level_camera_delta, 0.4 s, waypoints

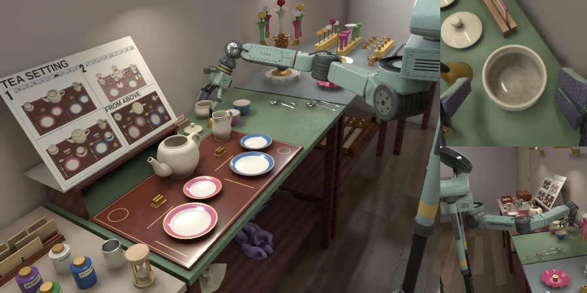R -106 592 1418, -52 82 -24, -42 0 91, 104. Base. Camera 643, -4 49 87, 100 9 0

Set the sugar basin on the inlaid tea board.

R487520494500500500500 B500500500
